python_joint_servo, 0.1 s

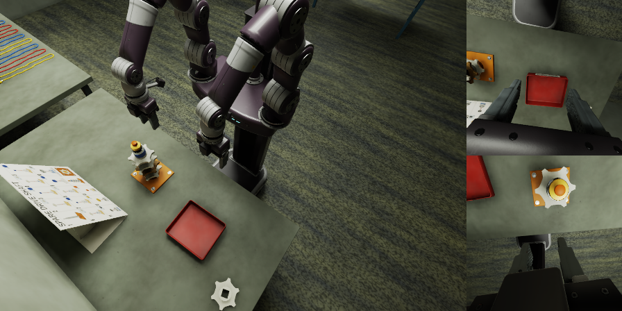R joints -7 8 16 112 0 44 0, 392 -148 354, -1 0 -100, 12 -99 0, 42. L joints -11 1 19 118 0 41 11, 355 130 353, 1 -1 -100, 0 100 -1, 71. Torso joints 797. Base. Camera 633 399 1001, -43 -29 -85, -62 78 4
right.servo_j([-0.120, 0.147, 0.271, 1.953, 0.006, 0.774, -0.002])
right.gripper.move(0.042)
left.servo_j([-0.193, 0.025, 0.326, 2.067, 0.007, 0.715, 0.189])
left.gripper.move(0.071)
torso.move(0.797)
base.move(0.000, 0.000, 0.000)

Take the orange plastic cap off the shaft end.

right.servo_j([-0.122, 0.143, 0.272, 1.956, 0.005, 0.773, 0.000])
left.servo_j([-0.192, 0.021, 0.326, 2.070, 0.007, 0.714, 0.188])
base.move(0.026, -0.016, 0.021)
